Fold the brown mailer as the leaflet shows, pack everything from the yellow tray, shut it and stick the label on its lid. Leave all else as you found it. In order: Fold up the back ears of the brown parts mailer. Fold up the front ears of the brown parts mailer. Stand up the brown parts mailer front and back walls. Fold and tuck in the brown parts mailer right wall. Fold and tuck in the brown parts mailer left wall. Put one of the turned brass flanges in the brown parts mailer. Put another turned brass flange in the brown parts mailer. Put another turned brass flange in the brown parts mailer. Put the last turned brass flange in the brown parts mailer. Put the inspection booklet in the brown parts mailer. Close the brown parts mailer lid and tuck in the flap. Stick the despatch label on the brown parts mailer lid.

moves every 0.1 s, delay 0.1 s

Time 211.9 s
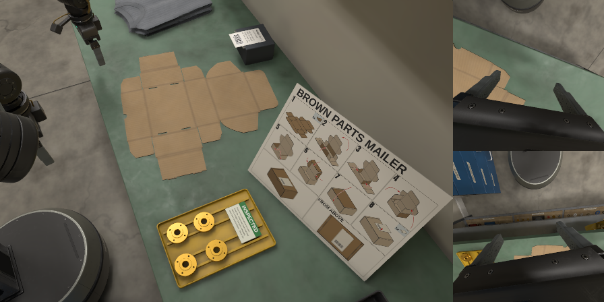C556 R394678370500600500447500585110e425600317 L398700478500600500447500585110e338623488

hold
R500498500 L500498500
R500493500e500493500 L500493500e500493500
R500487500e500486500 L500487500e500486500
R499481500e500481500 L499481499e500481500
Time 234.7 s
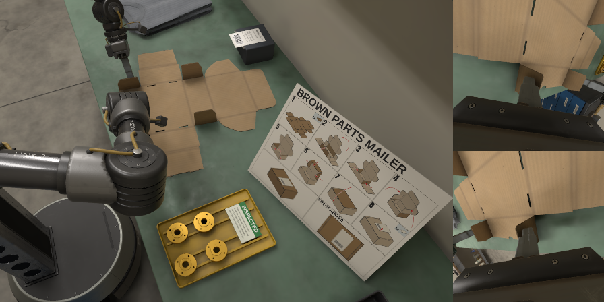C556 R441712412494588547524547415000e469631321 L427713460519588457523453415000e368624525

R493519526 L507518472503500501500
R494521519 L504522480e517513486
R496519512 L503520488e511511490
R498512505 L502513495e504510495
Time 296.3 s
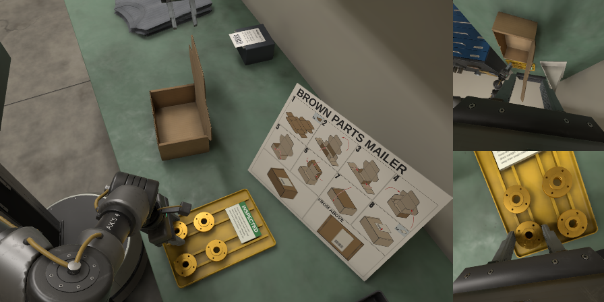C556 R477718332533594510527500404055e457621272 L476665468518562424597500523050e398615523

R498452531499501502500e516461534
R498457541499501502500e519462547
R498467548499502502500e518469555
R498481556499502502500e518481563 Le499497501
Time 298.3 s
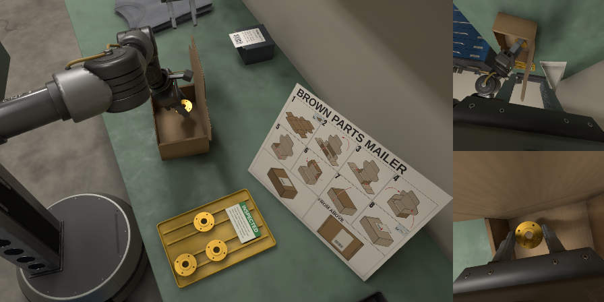C556 R475714430537592516523508403055e457618366 L476665468518562424597500523050e398614523

R500526498500500499514
R500513498500500500510
hold
hold
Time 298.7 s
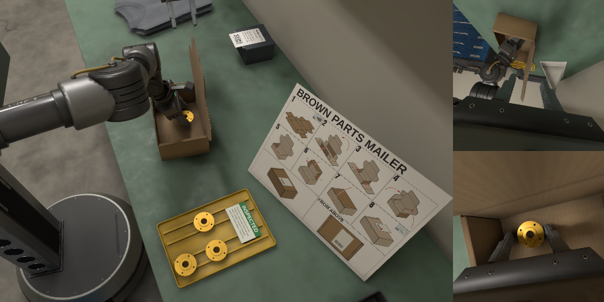C556 R475722430537591517523509403064e455626367 L476665469518562424597500523050e398614523

R501498498
R501475498
R501450498500500500503
R501440494e507454490 Le500500500
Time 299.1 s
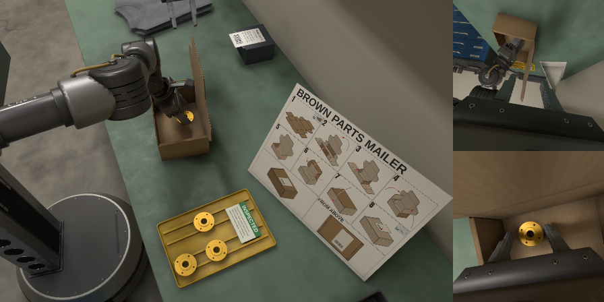C556 R475716430537591517523509403065e456624366 L476666468518562423597500523050e398614523

R501447485
R503467467498500501500
R506483449
R508495438497500502500
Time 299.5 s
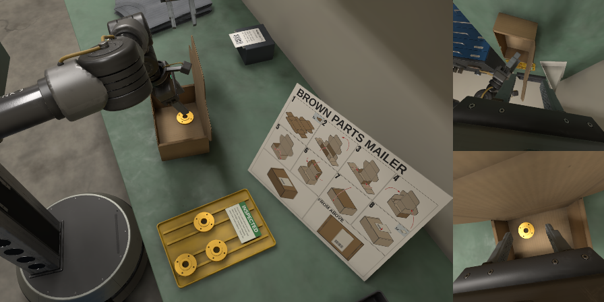C556 R475698421537592516523507403068e460608359 L476665469518562423597500523050e398614523

R508498433497500502500
R507500432497500502500e512491444
R506499433496500502500
R507498433
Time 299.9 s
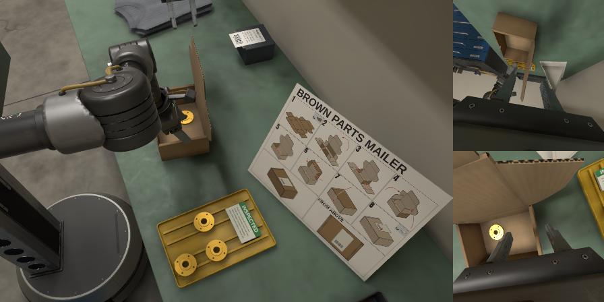C556 R479697393535593513523504403068e467604336 L476665468518562424597500523050e398614523

R507500434497500502500
R510500434497499501500
R514501436497499501500e493497440
R518506441498499501500e489501440
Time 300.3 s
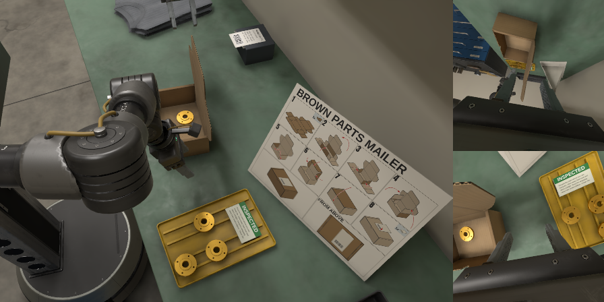C556 R483696366533594509524501403068e468602310 L476665468518562424597500523050e398614523

R521514446500498500500e487510444
R522527450500498500500
R521534456500498500500
R513526472
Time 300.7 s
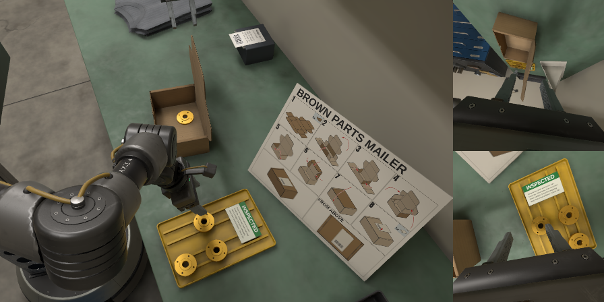C556 R492704344532594509527500404068e463606287 L476665468518562424597500523050e398614523

hold
R500500501 L499500501499500500500
hold
hold
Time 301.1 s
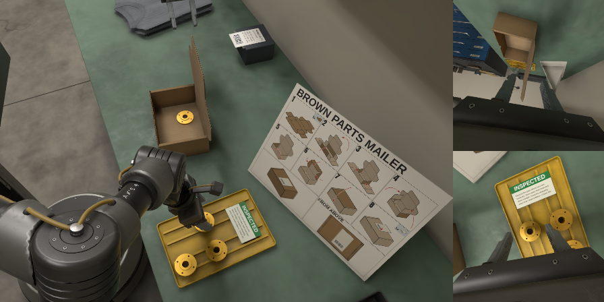C556 R494709339533594510527500404068e461611280 L476665468518561423597500523050e398614523

R500500499
hold
hold
hold
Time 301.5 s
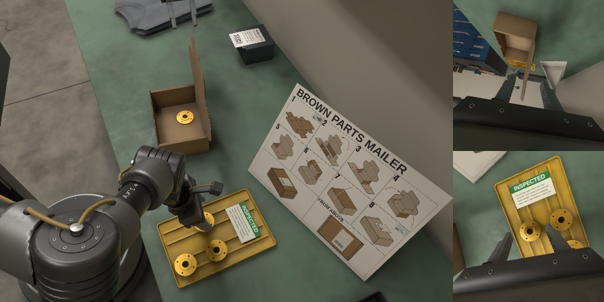C556 R494709339533594510527500404068e461611280 L476665468518561423597500523050e398614523

hold
R500517500
R500532499
R499532499
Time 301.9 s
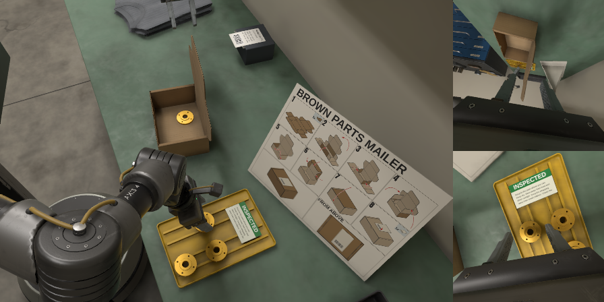C556 R494713339532594509527500404068e461613281 L476665468518561423597500523050e398614523

R500522499
R500511500
R499504500
hold
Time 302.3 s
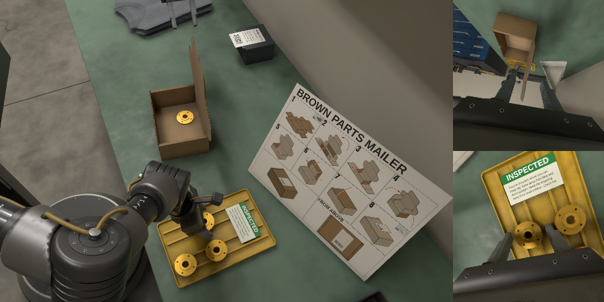C556 R494721339533594509527500404068e462620282 L476665468518561423597500523050e398614523

R500500500
R500500500500500500481
R500500500
hold
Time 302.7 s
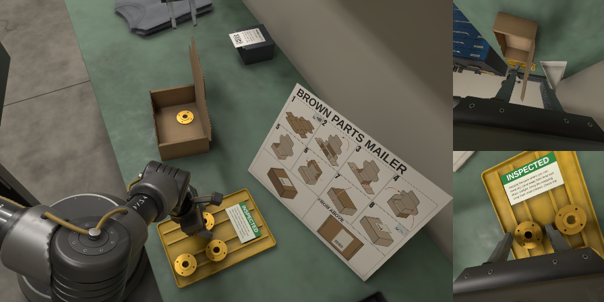C556 R494722339533594509527500404061e462620282 L476665468518561423597500523050e398614523

hold
hold
hold
R500500500500500500490
hold
hold
R500500501
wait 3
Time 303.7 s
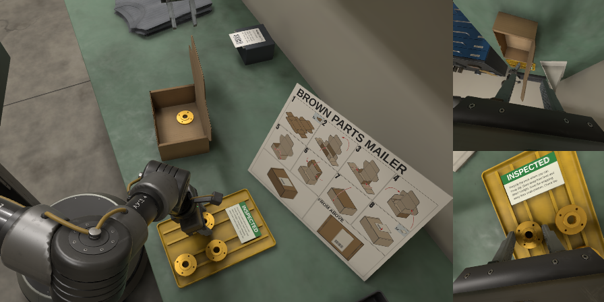C556 R494722339533594509527500404055e462620282 L476665468518561423597500523050e398614523

R499485502
R497469506e501477502
R493456516500501500500e504468510
R487452526e507468520
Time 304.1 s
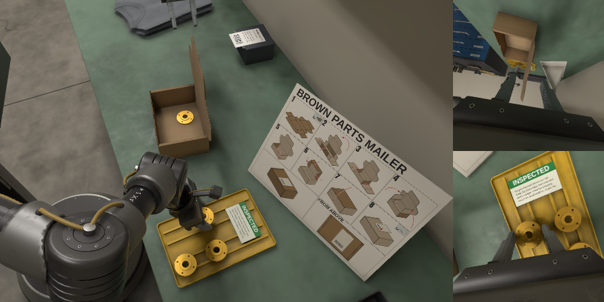C556 R493713340533594510527500404055e462616282 L476665468518561423597500523050e398614523

R483456535499502500500e509468531
R482466541
R479481548500502501500
R478491555
